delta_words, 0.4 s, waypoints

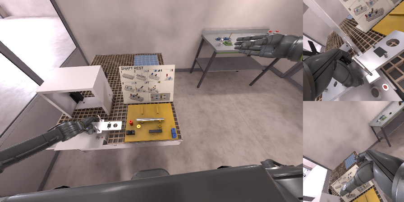R 302 145 361, -89 21 39, 44 24 87, 81, tips 13 -10 103, 18 89 104, 3 90 105, -11 90 102, -24 88 86. L -355 607 270, 3 100 1, 6 1 -100, 52, tips 13 -8 105, 18 -72 105, 3 -72 105, -10 -72 102, -23 -67 92. Base. Camera 1599, 0 79 62, 100 0 0

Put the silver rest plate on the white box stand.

R right 0 tipaway 0 L left 99 down 2 near 54 tipright 1 close 15t501458487i499525496m500514497r500506500l500501500
